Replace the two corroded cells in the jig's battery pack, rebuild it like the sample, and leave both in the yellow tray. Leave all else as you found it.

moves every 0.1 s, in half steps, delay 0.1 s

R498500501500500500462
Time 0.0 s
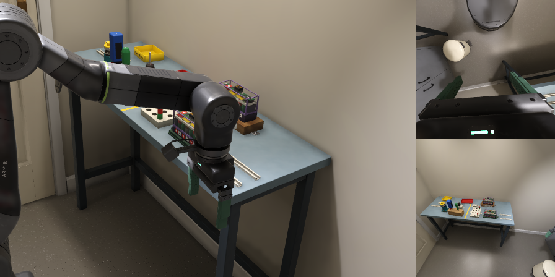C530 R511663460500600500452500588110e426572442

R499504504500510500500
R502510512500524500500
R506518523500538500500
R509526533500548500500
R512534542500554500500
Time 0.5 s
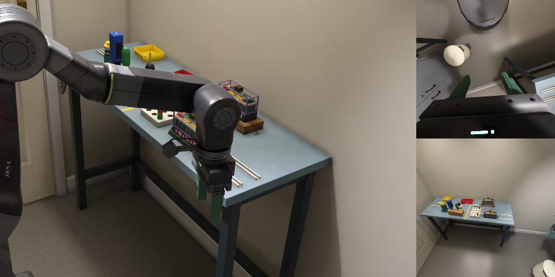C530 R512666463500600500471500596072e427573443

R513542551500554500500
R513542551500554500500
R512536542502554499500
R508526531501550497500
R503516520499544498500
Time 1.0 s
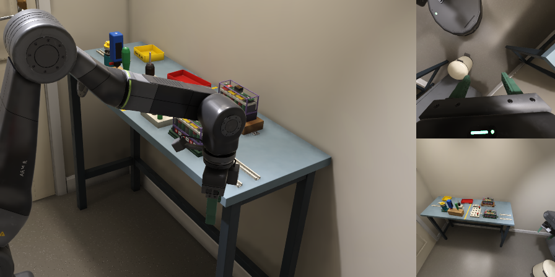C530 R515677476500600500521500598072e436576450

R501508510500528500500
R501502502502512499500
hold
R497498499500500500500
hold
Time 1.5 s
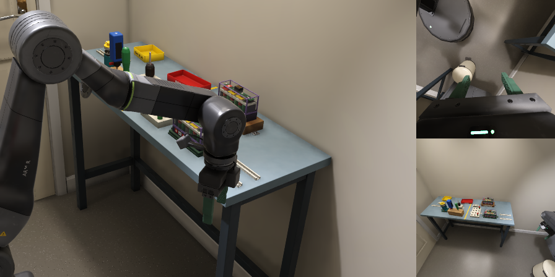C530 R516679478500600500538500592072e437577452

hold
R497498499
hold
R495496497
hold
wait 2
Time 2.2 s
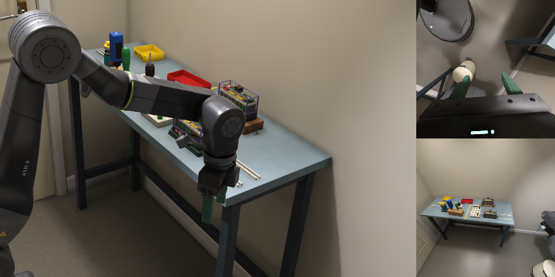C530 R515678478500600500538500592072e437577452

hold
B500503499
B501508497
B502514495
B502520493
B503525491
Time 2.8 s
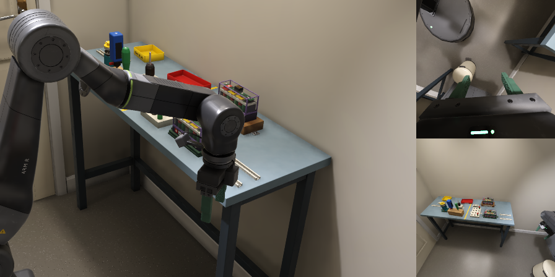C530 R515678479500600500539500592072e436577455

B503530489
B504535487
B504540485
B505545484
B506549482
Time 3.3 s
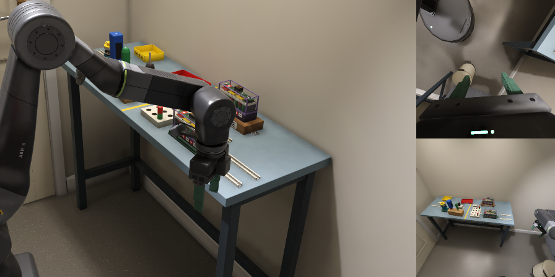C530 R511678490500600500543500590072e431577468

B507553480
B507556479
B507560478
B507563477
B508566476
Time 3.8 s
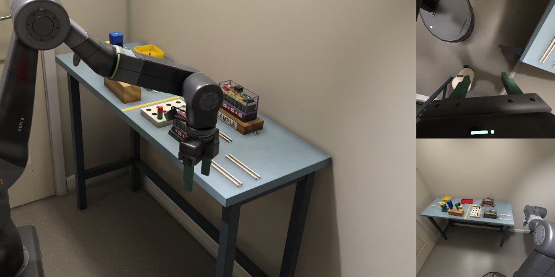C530 R505678508500600500549500587072e424577493

B509568475
B509570474
B509572474
B509573473
B509574473
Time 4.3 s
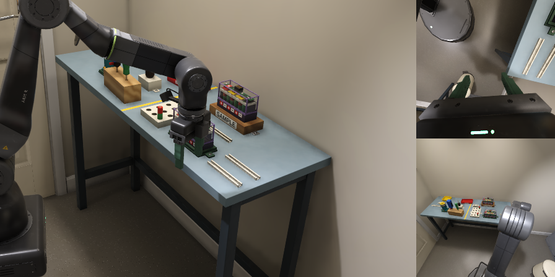C530 R499678532500600500557500582072e417577524

B509574473
B509574473
B510573473
B510572473
B509571473
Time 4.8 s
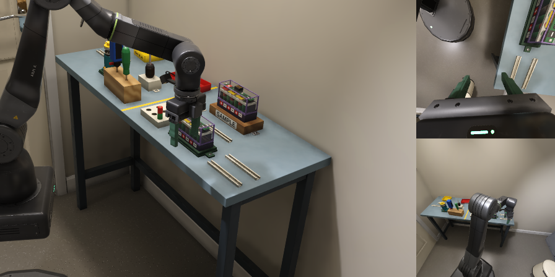C530 R495678558500600500566500576072e413577559

B508570474
B508568475
B508565477
B508562478
B507558478
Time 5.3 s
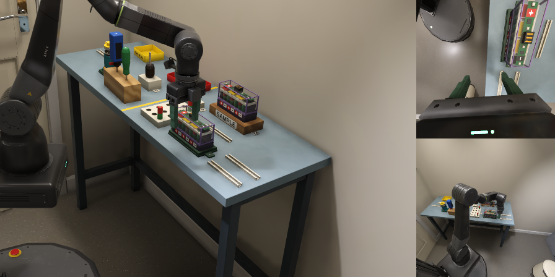C530 R495678582500600500573500569072e413577591

B506555479
B506551481
B506547483
B505543484
B504538486
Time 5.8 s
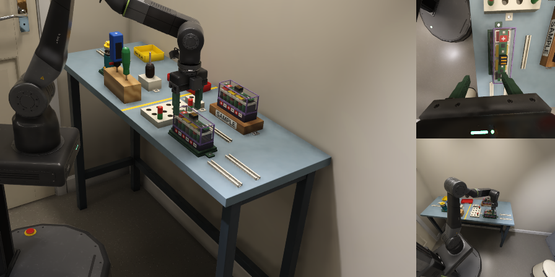C530 R496678601500600500577500563072e415577616

B504533488
B503528490
B502522492
B502517494
B502512496
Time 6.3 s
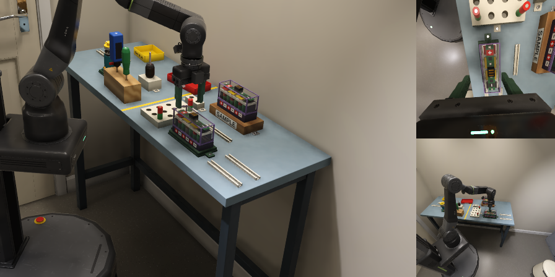C530 R497678613500600500580500560072e417577631

B501506497
hold
hold
hold
hold
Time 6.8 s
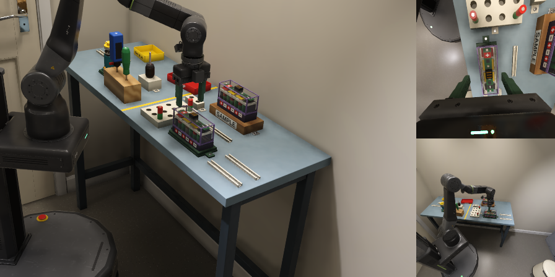C530 R497678614500600500581500559072e417577633

hold
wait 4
R503510500
R508526496
R514544496
R517556496
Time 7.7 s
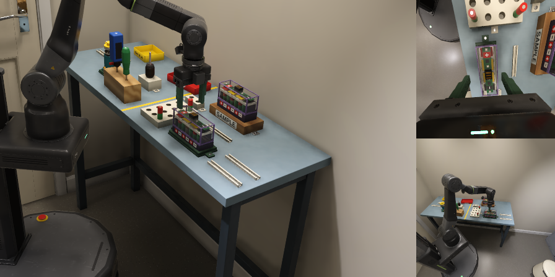C530 R498681614500600500581500559072e419578633

R511556496
R501552498
R497540500
R497526500
R497514500
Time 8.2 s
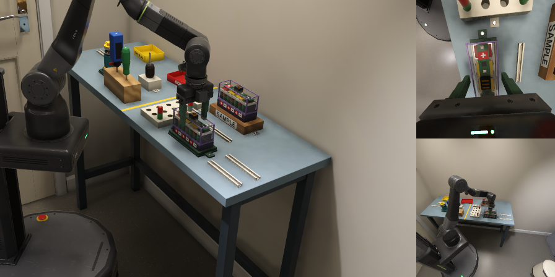C530 R501695613500600500581500559072e428582633

hold
hold
R500498500500500500476
R500498500
hold
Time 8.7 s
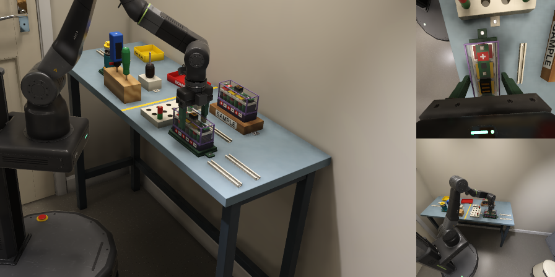C530 R501697613500600500581500559072e429583632

hold
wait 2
R497496500
R497492500500500500491
R497486500
R497484500
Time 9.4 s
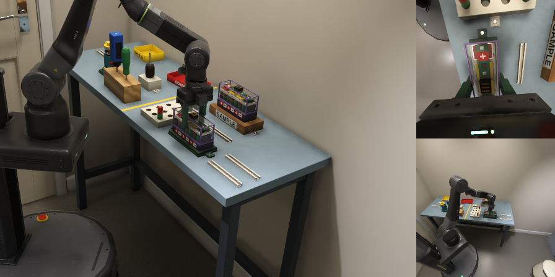C530 R501696613500600500581500559054e429583632

hold
hold
hold
hold
R499482502
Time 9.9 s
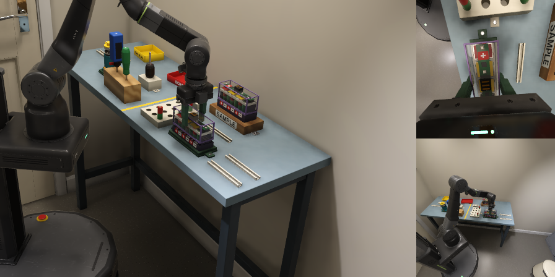C530 R501695613500600500581500559054e428582633

R499462502
R497438500
R501424498
R511424493
R526436488
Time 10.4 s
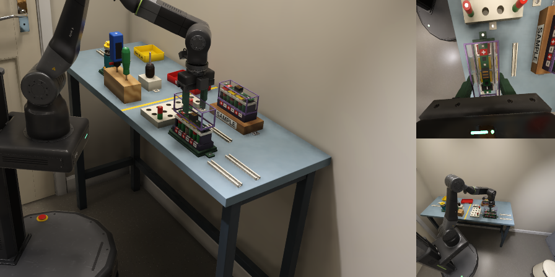C530 R501681613500600500581500559054e423580633

R552462478
R577484468
R593498461
R601500457
R601498457
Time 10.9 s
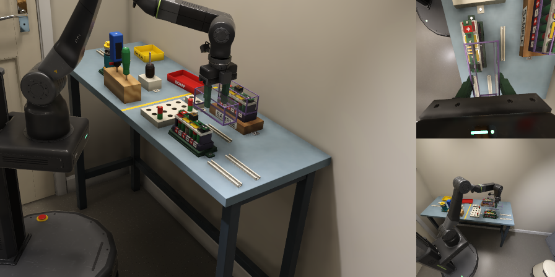C530 R520675605499600500581501559054e433585630

R598502457
R590518461500500497500
R578538469
R551564480
R525584489
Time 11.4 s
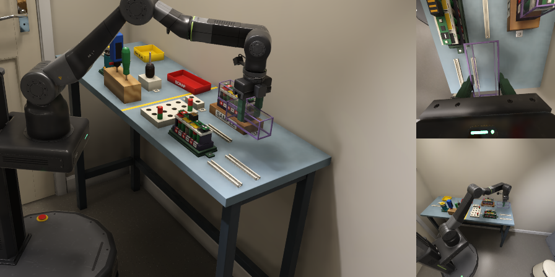C530 R545681595499600500581500559054e456605624

R505586497
R499580502
R497562500
R499544502
R497528500
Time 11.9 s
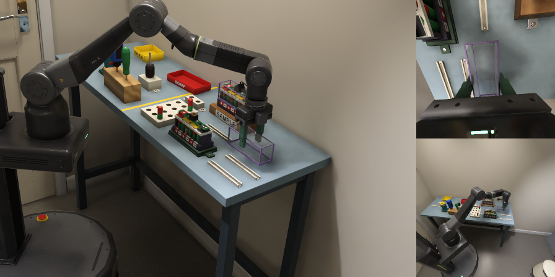C530 R547702594500600500581500559054e463613623

R497518503
R499508502
hold
hold
R497498500500500500514
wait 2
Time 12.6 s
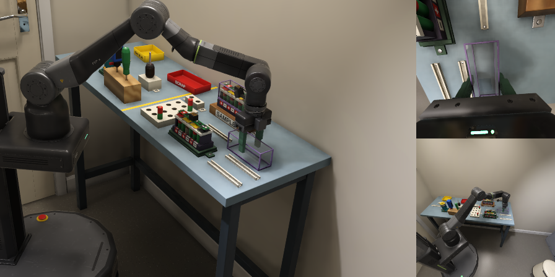C530 R546705595500600500581500559054e464615623

hold
hold
hold
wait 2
R499484502
R497468500
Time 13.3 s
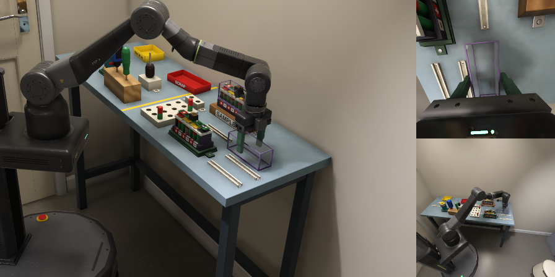C530 R546705595500600500581500559068e464615622

R496448502
R492434504
R475430511
R453438518500500500496
R432458529
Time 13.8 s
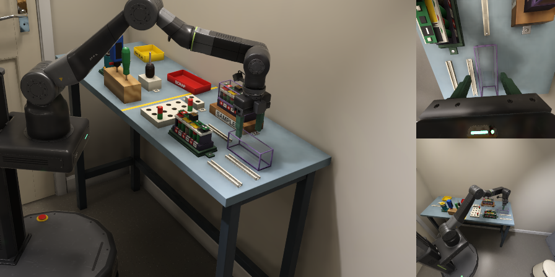C530 R543690596500600500581500559068e459608623

R415478536
R407490539
R404492540
R405494538
R408494538
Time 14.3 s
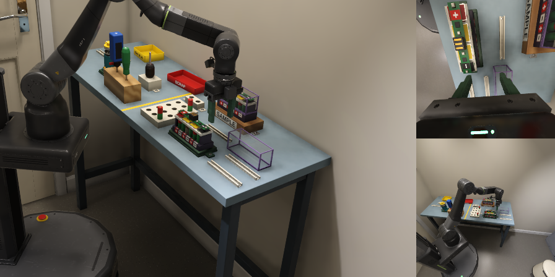C530 R520686605500600500581500559064e440590629

R419496534
R434496528
R452496520
R468498513
R484498507
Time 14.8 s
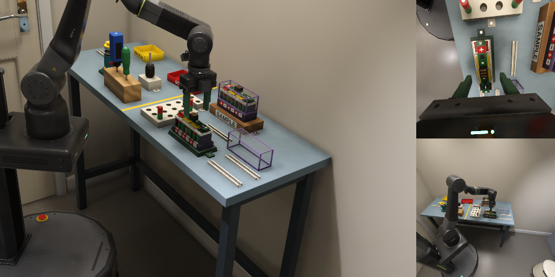C530 R502685613500600500581500559064e425580632

hold
hold
R498500499
hold
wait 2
R497512500
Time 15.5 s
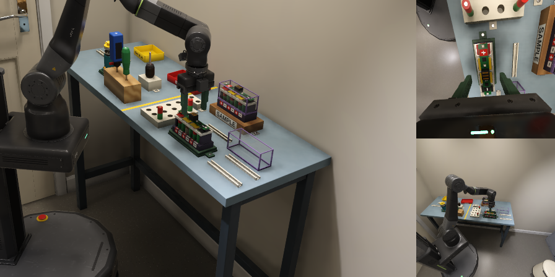C530 R501685613500600500581500559064e423580633

R497528500
R498542499500498500500
R498548499
R497544500
R497530500
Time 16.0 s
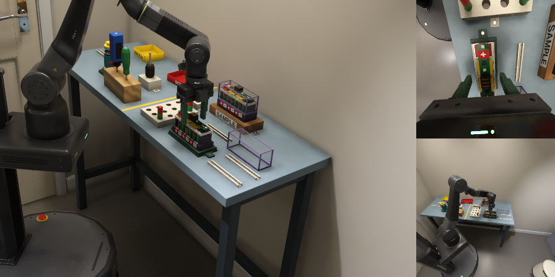C530 R501695613500600500580500560064e427582632

R497514500
R497504500
hold
R499498502498500499477
hold
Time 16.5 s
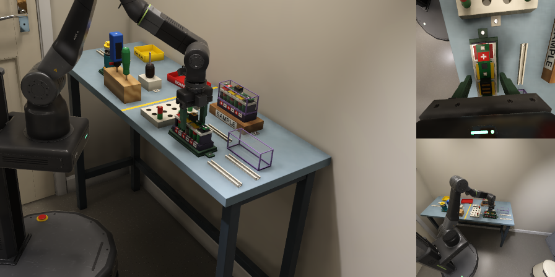C530 R501698613500600500580500560064e430583632

hold
hold
hold
hold
hold
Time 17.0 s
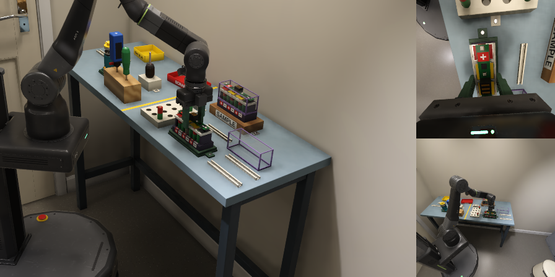C530 R501698613500600499580500560046e429583633

R498498499500500500492
hold
hold
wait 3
R500500500
hold
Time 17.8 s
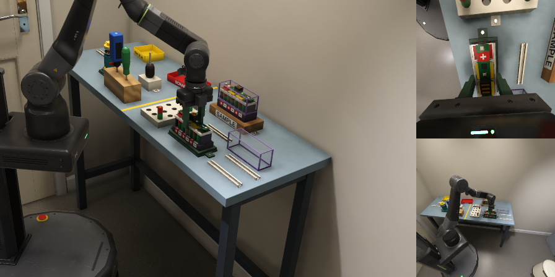C530 R501698613500600499580500560046e429583633

hold
hold
R498486499
R498472499
R500462494
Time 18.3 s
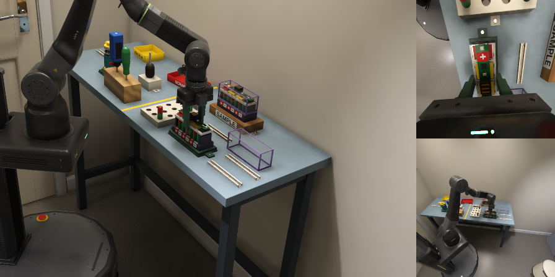C530 R501696613500600499580500560046e429583633

R504460485
R517470467
R530482449
R538494430
R544498419
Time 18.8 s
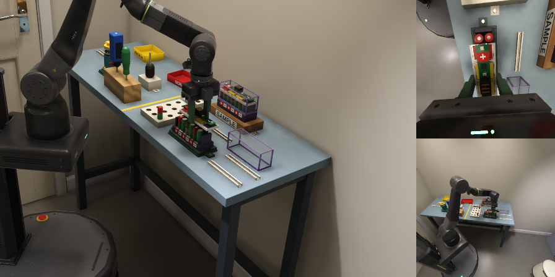C530 R506689604500600500580500560046e429583630

R548498412
R549498411
R549498411
R548502412
R543514421
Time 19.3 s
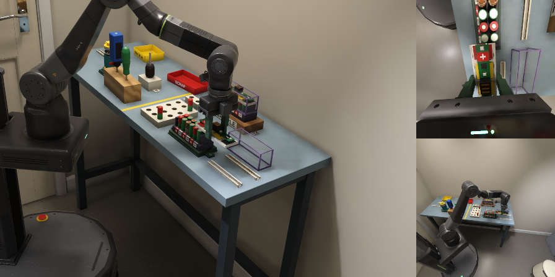C530 R520689581500600500580500560046e442592619

R536530436
R522550461
R510566482
R501566496
R497556500
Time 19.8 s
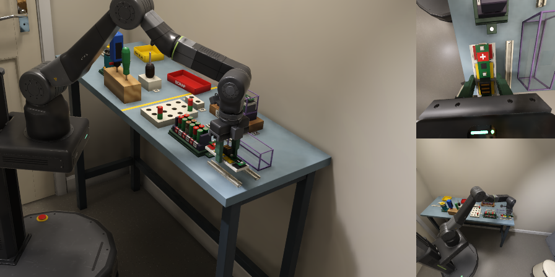C530 R527702568500600500580500560046e452604610

R496540502
R499528502
R499518502
R499514502
R499508502
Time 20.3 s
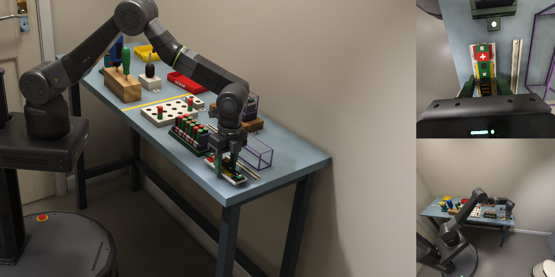C530 R527711568500600499580500560046e456608609

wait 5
R497498503
hold
hold
hold
R499498502501500498514
hold
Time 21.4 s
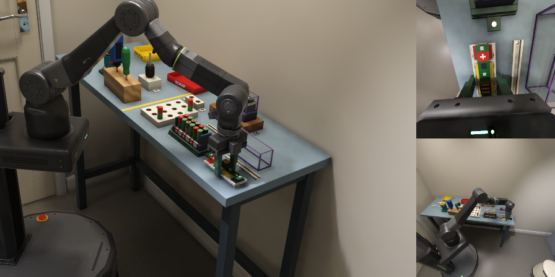C530 R527712568500600499580500560046e456608609

hold
hold
hold
hold
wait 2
R499482502
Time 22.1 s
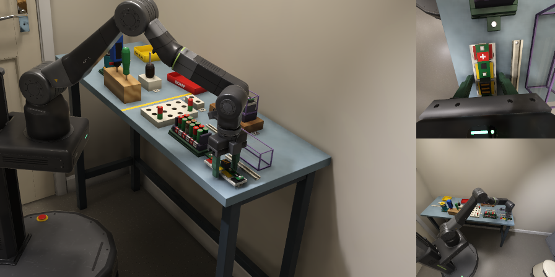C530 R527712568501600500580499560060e456608609

R499464502
R497440503
R494424508500500500490
R484418526
R474426546
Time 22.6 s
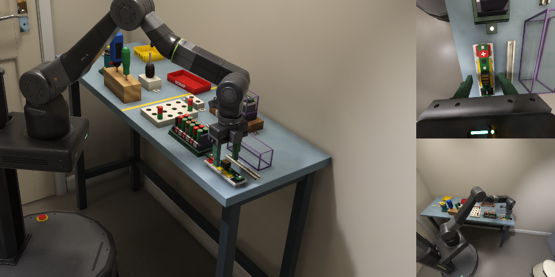C530 R526701569501600500580499560060e452604610

R459448570
R450472588
R445488597
R445492597
R443492596
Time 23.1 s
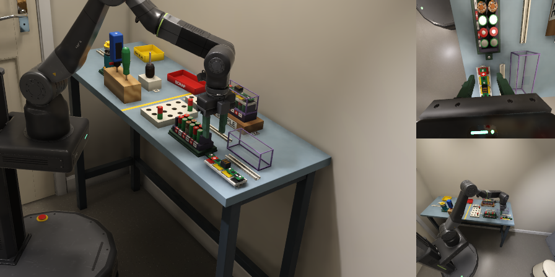C530 R516689588501600500580499560050e438590621

R446492593
R451494584
R458496572
R469496552
R480496533
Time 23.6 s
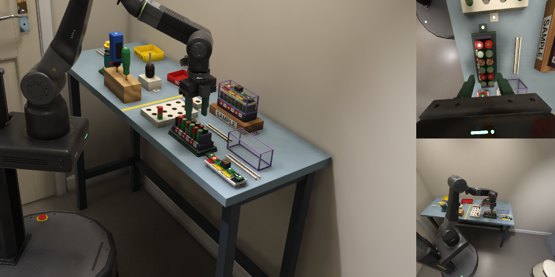C530 R502688611501600500580500560050e425581632

R490498515
hold
hold
hold
R497498500
hold
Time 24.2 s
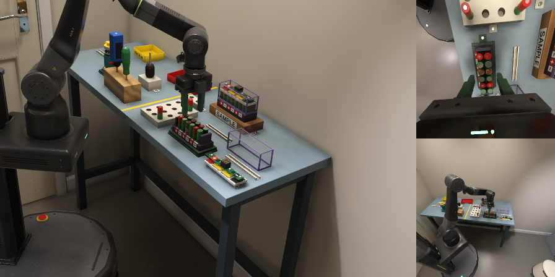C530 R500687616501600500580499560050e423580634

hold
R497516500
R496536499499502502500
R496554499
R497558500500500500500
R497552500
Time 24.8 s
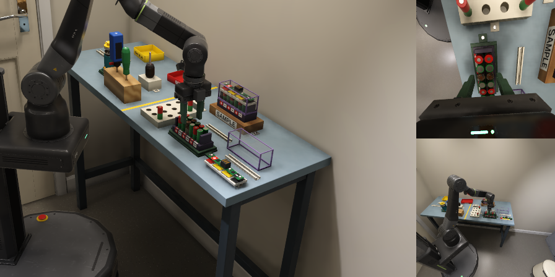C530 R499696615500600500581501559050e426581634

R498538499
R500518500
R497504500
hold
R497498500500500500497
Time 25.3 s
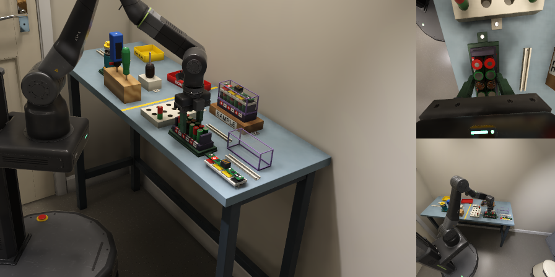C530 R499703615500600500581500559050e431584633

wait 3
R500500500500500500496
hold
R497498500500500500497
R497498500
R497498500500500500497
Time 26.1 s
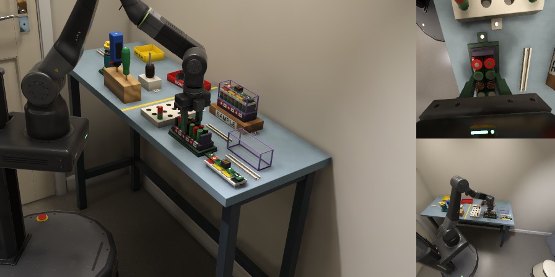C530 R499703615500600500581500559043e431584633

hold
R498498499500500500497
hold
R497500500500500500497
hold
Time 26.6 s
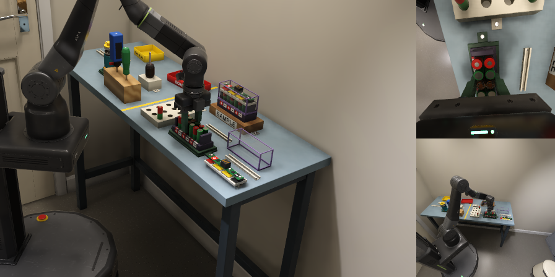C530 R499703615499600500581500559037e431584633

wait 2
R497488500
R497474500
R500464500
R499462502
R500456500
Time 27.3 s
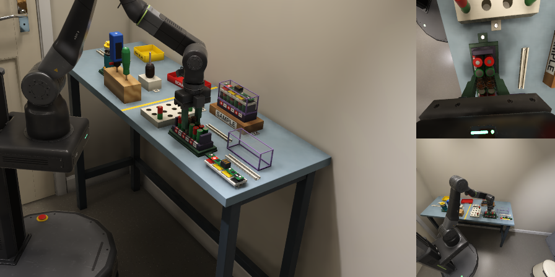C530 R499699615499600500581501559037e429583633

R499446502
R499430502
R496416507
R489420532
R481434560
